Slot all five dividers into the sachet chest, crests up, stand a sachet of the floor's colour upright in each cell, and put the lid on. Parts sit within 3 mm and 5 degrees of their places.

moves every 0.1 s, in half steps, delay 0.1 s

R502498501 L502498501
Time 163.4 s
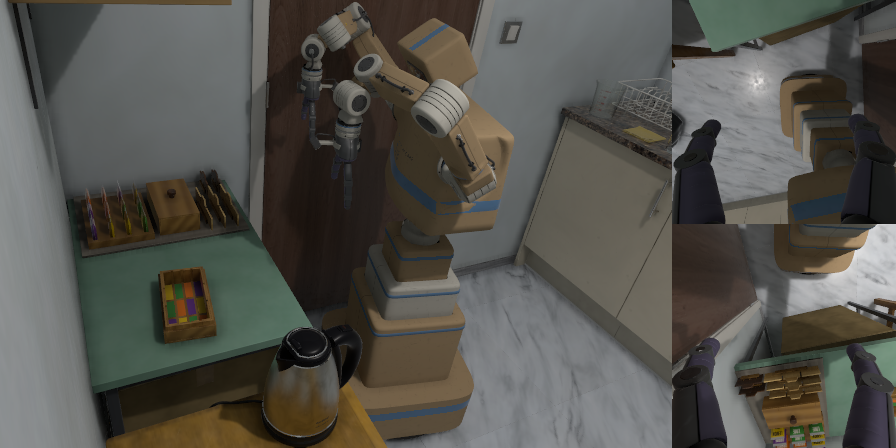C532 R499662641500600500521500402126t500426646i500574647e528593687 L524662547500600500479500598126t500575646i500426647e568593515

R504492501 L502492501
R504478501e501482496 L504476501e499482504
R504460501e501464496 L504460501e501464504
R504448501e502454494 L503450503e500454506
R502448501e502454492 L504448501e500454508
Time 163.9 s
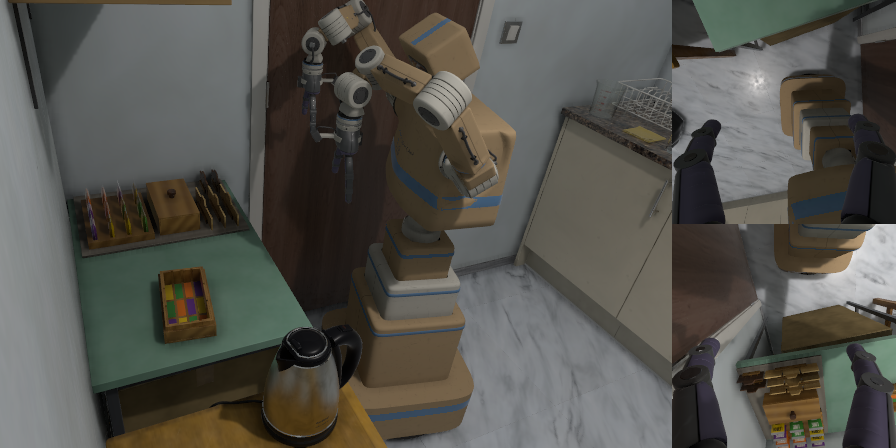C532 R499654641500600500521500402126t500426646i500574647e529586687 L524655547500600500479500598126t500575646i500426647e569586516

R500456500e500458494 L502454501e499458504
R502470501e494466498 L500470500e494466500
R502484501 L500484500
L502496501
hold
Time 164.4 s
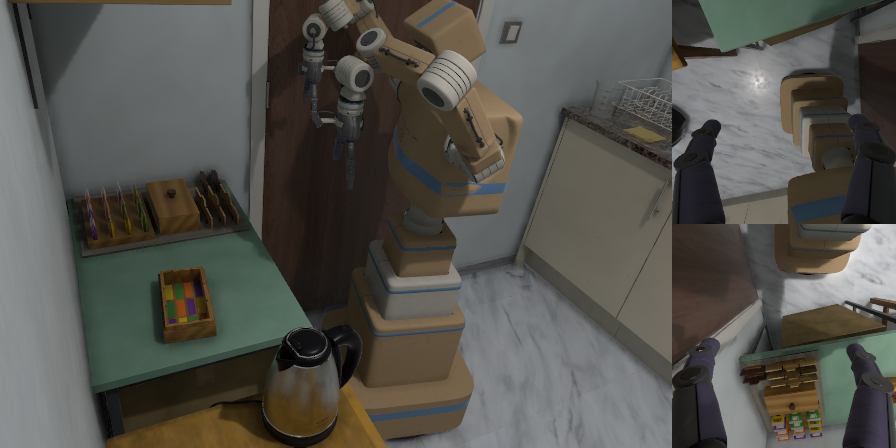C532 R499648641500600500521500402126t500426646i500574647e528579687 L523649546500600500479500598126t500575646i500426647e568579516

hold
L504496501
hold
B503502506
B509507516
